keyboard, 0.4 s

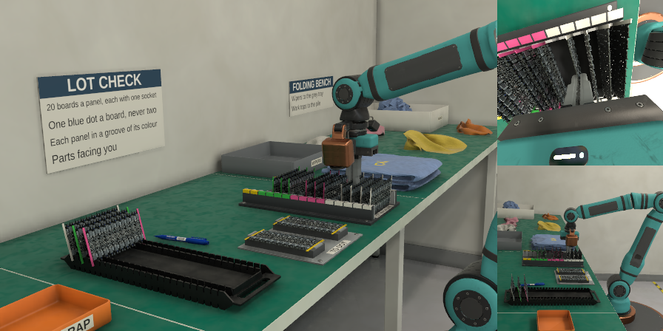R 254 334 1375, 1 100 0, 84 0 -54, 4. Camera 407, -1 20 98, 100 3 0

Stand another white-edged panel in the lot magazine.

> z15
